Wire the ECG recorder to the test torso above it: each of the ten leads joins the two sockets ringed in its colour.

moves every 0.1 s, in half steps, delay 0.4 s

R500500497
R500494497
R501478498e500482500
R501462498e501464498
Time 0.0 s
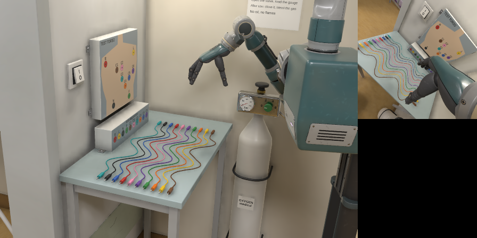C521 R530598598501600500400501509096t515488623i521606624m504606625r487607622l472604602e610609594

R500452497e501456498
R501456496e502458497
R500468497e504468495
R501486498
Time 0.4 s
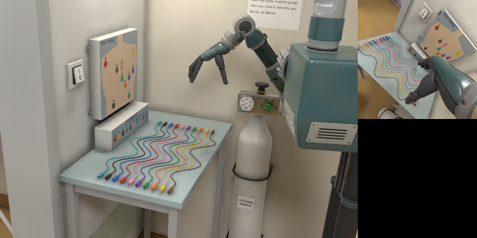C521 R530595598501600500400501509096t515488623i521606624m504606625r487607622l472604602e609607595

hold
hold
hold
hold
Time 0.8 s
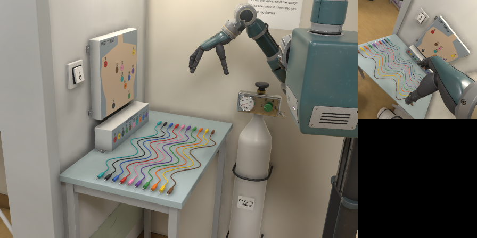C521 R530587598501600500400501509096t515488623i521606624m504606625r487607622l472604602e610598595

R500498497
R497498498502498501500
R491500498504498501500
R484502498507496500500
R478504499509494502500
R473506499510492503500
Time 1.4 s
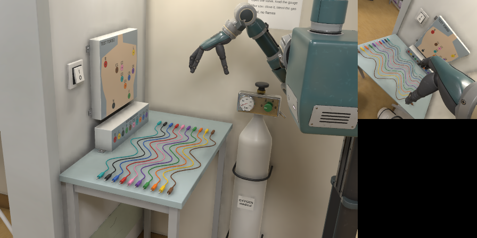C521 R530587598501600500400501509096t515488623i521606624m504606625r487607622l472604602e610598594

R468508498513490503500
R463508499518488503500
R457510497520484503500
R452512496523482503500
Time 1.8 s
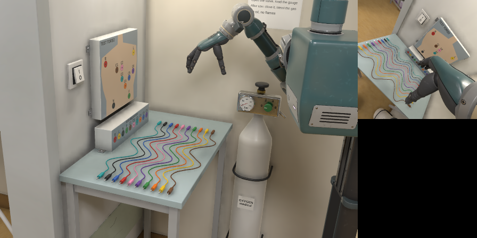C521 R527588598500600504400500506096t515488623i521606624m504606625r487607622l472604602e609597595

R448514495525480504500e484488511
R446516494529478505500e484490511
R443520492531476506500e484486511
R443522489534472506500e487482513
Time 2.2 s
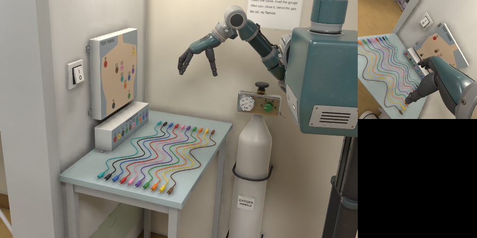C521 R519590599498599515400498497096t515488623i521606624m504606625r487607622l472604602e607594598

R441524485536470505500e485480513
R442526481539466505500e485478513
R443528476542462504500e485478513
R445534473545458504500
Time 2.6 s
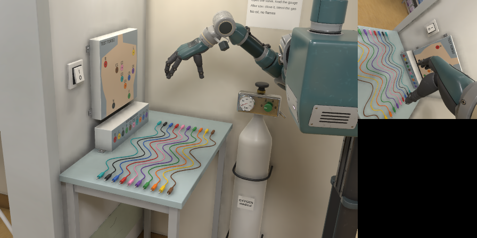C521 R510593599493595531401498484096t515488623i521606624m504606625r487607622l472604602e604591601

R449538468546456505500
R454540462549452505500
R459544456549446505500
R465548450549442505500
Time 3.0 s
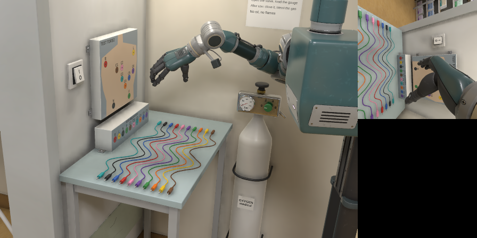C521 R495599597479581555409504459096t515488623i521606624m504606625r487607622l472604602e600585604

R473550446548442507500
R477548447544442508500e485470509
R481546450541440512500e484460511
R480540457536440515500e484458511
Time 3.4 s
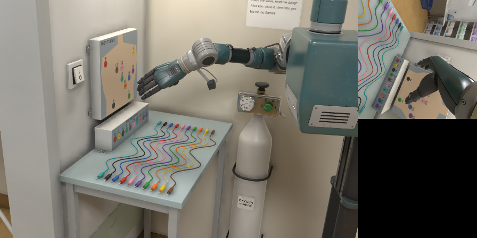C521 R484606591456558568427521435096t515488623i521606624m504606625r487607622l472604602e596577608

R479532461525442519500e484466508
R482522468514446521500e482468507
R485516473504450518500e486478505
R492514474494454511500
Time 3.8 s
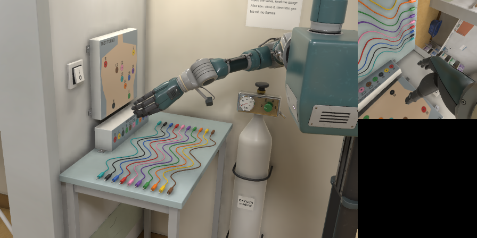C521 R478616581426534558457542421096t515488623i521606624m504606625r487607622l472604602e592571609

R498516473487454500500e489496501
R508520470485454491500e483504499
R520530470487456477500e486510499
R533538467494458468500e484516498
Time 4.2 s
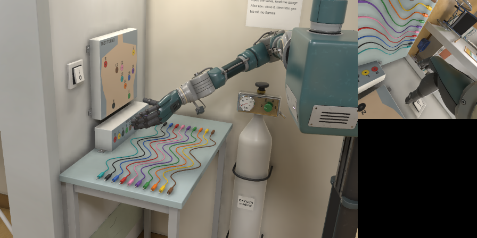C521 R473620573406516529482549415096t515488623i521606624m504606625r487607622l472604602e589566611

R542544469505458464500e477514497
R546546473518456466500
R550544478534454473500
R550540481545448481500e476504499
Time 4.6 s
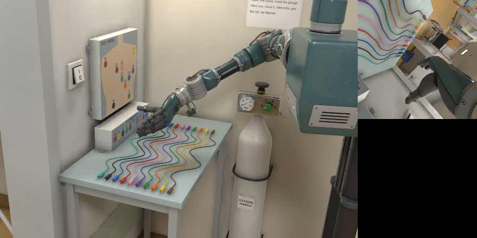C521 R474624568402521500509541409096t515488623i521606624m504606625r487607622l472604602e587566611

R549532485550444493500e476498499
R543524490553438503500e477492500
R540518498555436507500e482490501
R531510506555436510500e482490501
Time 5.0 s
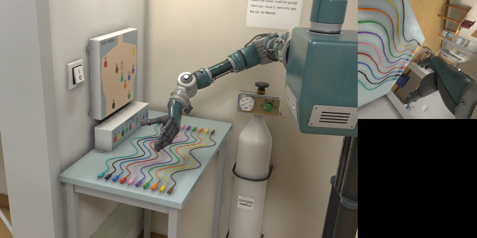C521 R484636561416547472549542424096t515488623i521606624m504606625r487607622l472604602e582569610

R525506514554440511500e482484501
R519502525553444510500e484484501
R514498534554450509500e489484501
R514494541555454507500e490488500
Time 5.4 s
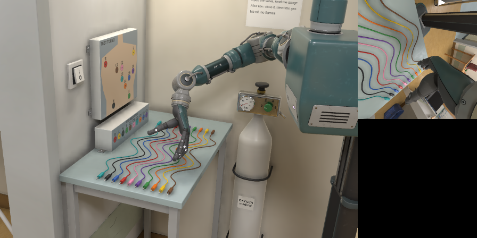C521 R494642559432561460573562470096t515488623i521606624m504606625r487607622l472604602e578567610

R513490545555458504500e492486501
R514486551554464501500e493480502
R516484555552472502500e499482502
R517482556548478499500e503484502
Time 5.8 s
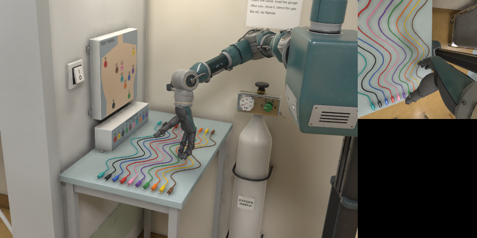C521 R498644564444573460570567525096t515488623i521606624m504606625r487607622l472604602e574564610

R520482556547482498500e506488502
R520478553544486498500e504488501
R519478547540490498500e508488503
R518476542537492498500e510494503
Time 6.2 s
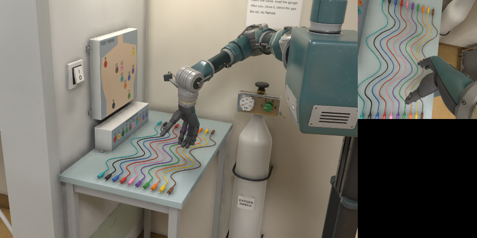C521 R501641576451584476556551565096t515488623i521606624m504606625r487607622l472604602e573561611

R519478537533494500500e509494502
R520480530528496499500
R515480524523498500500
R514484518518498499500
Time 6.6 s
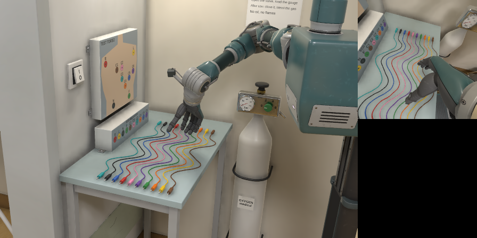C521 R505638588455589498549526583096t515488623i521606624m504606625r487607622l472604602e574558611

R511486516516498499500
R507490510512498501500
R506492505507500500500
R504496501
